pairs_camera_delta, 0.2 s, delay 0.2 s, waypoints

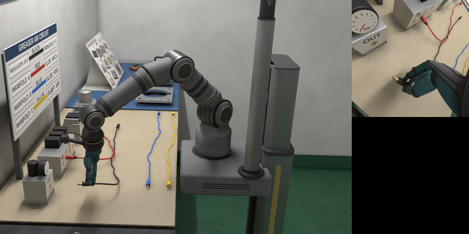R -268 204 1332, -1 98 -18, -4 18 98, 7, tips 11 27 104, 22 46 105, 5 46 105. Base. Camera 1558, 3 -93 -35

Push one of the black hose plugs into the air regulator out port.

position x=-38 y=+12 z=+18 rotation rx=-4.1 ry=+11.5 rz=+3.0 grip=-7 thumb thumb_x=+5 thumb_y=+25 thumb_z=-10 index index_x=-5 index_y=-11 index_z=-5 middle middle_x=+0 middle_y=-10 middle_z=-5 | base forward=+0 left=+0 turn_left=+0.0
